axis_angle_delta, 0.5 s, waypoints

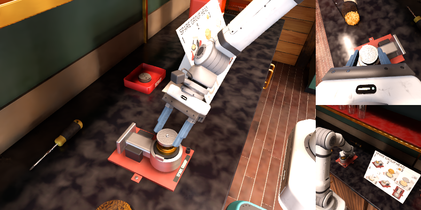R 487 243 1037, 20 62 -76, 95 -30 0, 56. Base. Camera 319 640 1506, 34 -68 -65, -88 -47 2

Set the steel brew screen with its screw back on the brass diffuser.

position: 0.0 0.1 -1.1; gripper: 4.6
base: 0.0 0.0 0.0
